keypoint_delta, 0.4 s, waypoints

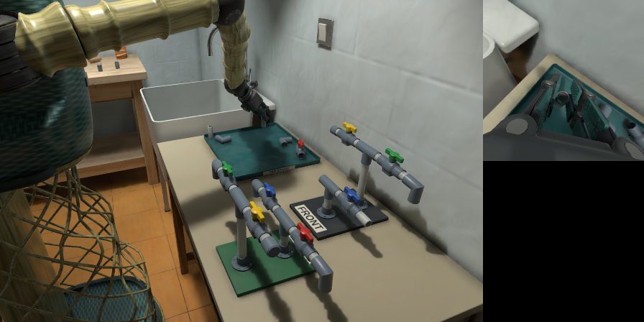R 91 552 1435, 54 73 41, 65 -5 -76, 21. Base. Camera 653, -1 48 88, 100 2 0

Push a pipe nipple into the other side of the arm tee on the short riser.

R540471401486539426465532465 B500500500
